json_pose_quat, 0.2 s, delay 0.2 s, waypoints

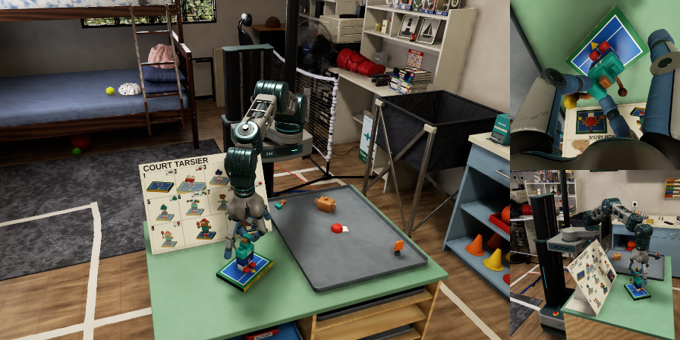R 610 -239 132, -7 8 -99, -82 -57 1, 22, tips 0 -19 156, 97 0 156, 0 22 157, -98 0 156. Base. Camera 1481 -499 839, -84 27 -47, 31 95 0
{"arm": {"position": [0.610, -0.239, 0.132], "rotation": [0.022, -0.886, 0.461, 0.050], "gripper": 0.022, "thumb": [0.000, -0.019, 0.156], "index": [0.097, 0.000, 0.156], "middle": [0.000, 0.022, 0.157], "ring": [-0.098, 0.000, 0.156]}, "base": [0.000, 0.000, 0.000]}

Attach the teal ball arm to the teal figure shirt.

{"arm": {"position": [0.610, -0.238, 0.130], "rotation": [0.024, -0.886, 0.460, 0.052], "gripper": 0.007, "thumb": [0.000, -0.003, 0.148], "middle": [0.000, -0.004, 0.142]}, "base": [0.000, 0.000, 0.001]}
